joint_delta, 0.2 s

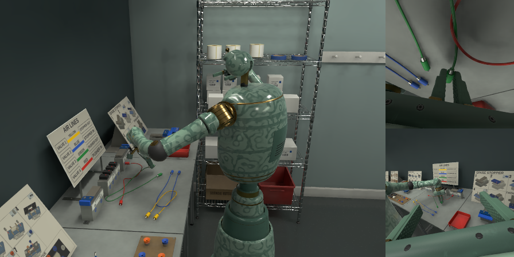R joints 18 66 29 115 -70 86 -60, 383 -312 457, 37 91 -17, 93 -37 1, 110. L joints 54 53 -56 89 121 -103 -53, 456 283 49, -15 -36 -92, 92 -39 0, 14. Torso joints 362. Base. Camera -652 1444 834, 55 -77 -34, -81 -58 0

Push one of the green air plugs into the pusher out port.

R501500499500500499500500 L539519484565456520673487 B500500500
